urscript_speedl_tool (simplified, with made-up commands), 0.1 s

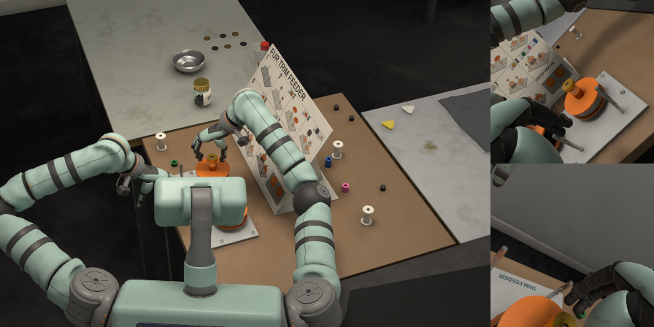R -89 1314 1435, 0 100 0, -99 0 15, 44, tips 13 11 104, 18 68 106, 4 67 105. L -209 1296 1265, 0 100 0, -92 0 -40, 81, tips 13 11 103, 18 -89 104, 4 -89 106. Base. Camera 1428, 0 68 73, 100 0 0

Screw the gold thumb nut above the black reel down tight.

right: speedl(in_tool([-0.001, -0.007, -0.002, 0.00, 0.00, 0.00]), a=5)
right: rq_move(186)
right: set_thumb([0.000, 0.024, 0.000])
right: set_index([0.000, -0.040, 0.000])
right: set_middle([0.000, -0.035, 0.000])
left: speedl(in_tool([0.000, 0.000, 0.000, 0.00, 0.00, 0.00]), a=5)
left: rq_move(0)
left: set_thumb([0.000, 0.000, 0.000])
left: set_index([0.000, 0.000, 0.000])
left: set_middle([0.000, 0.000, 0.000])
set_base([0.000, 0.000, 0.00])
